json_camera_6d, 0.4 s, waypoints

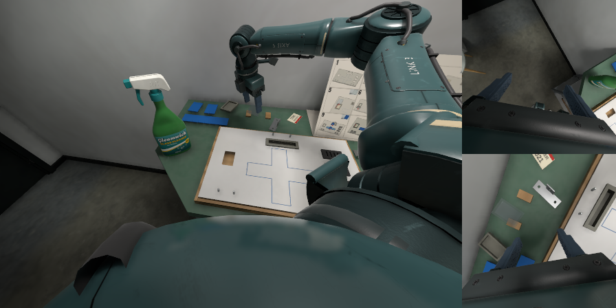R 83 -190 587, 24 54 80, 46 67 -59, 72. L -448 9 135, -30 30 90, 78 -47 42, 105. Base. Head -31 49. Camera 418, 0 -65 -76
{"right": {"position": [0.083, -0.190, 0.587], "rotation": [0.855, -0.510, 0.093, 0.461, 0.666, -0.586], "gripper": 0.072}, "left": {"position": [-0.448, 0.009, 0.135], "rotation": [-0.554, -0.827, 0.093, 0.777, -0.473, 0.415], "gripper": 0.105}, "base": [0.000, 0.000, 0.000], "head": [-0.544, 0.863]}

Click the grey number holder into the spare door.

{"right": {"position": [0.006, -0.262, 0.659], "rotation": [0.535, -0.832, 0.148, 0.804, 0.447, -0.392], "gripper": 0.072}, "left": {"position": [-0.448, 0.009, 0.135], "rotation": [-0.554, -0.827, 0.093, 0.777, -0.474, 0.415], "gripper": 0.105}, "base": [0.000, 0.000, 0.000], "head": [-0.543, 0.863]}
